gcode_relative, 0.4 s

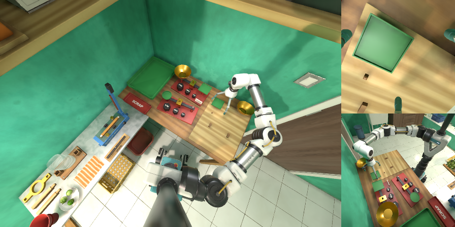R 675 -301 69, -2 -6 -100, -31 -95 6, 175, tips 0 -95 200, 82 47 200, -82 47 200. Camera 122 7 936, 37 11 -92, 26 -96 -1

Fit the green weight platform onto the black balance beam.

G91 G1 X1.4 Y0.2 Z-13.1
